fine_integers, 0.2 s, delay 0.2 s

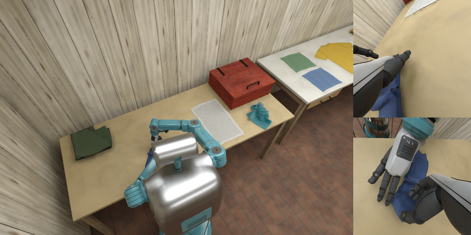R 502 -36 875, 23 -38 -90, -46 77 -44, 42, tips 15 19 125, 21 75 125, 4 76 125. L 391 -35 808, -6 3 -100, -85 52 6, 29, tips 56 -104 74, 27 -144 96, 4 -153 102. Base. Camera -370 174 2299, 57 -24 -78, -43 -90 -4
50170,-3583,87535,-7881,28364,-6635,4191,1505,1852,12450,2099,7525,12528,434,7561,12531,39099,-3542,80826,15233,-27059,-826,2948,5564,-10392,7445,2677,-14379,9642,388,-15300,10238,0,0,0

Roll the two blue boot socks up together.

50736,-4354,87924,-8160,29609,-3238,4208,1488,1808,12466,2105,7554,12554,444,7571,12516,39113,-3573,80828,15233,-27059,-832,2941,5469,-10386,7443,2684,-14381,9638,369,-15341,10193,2,0,0
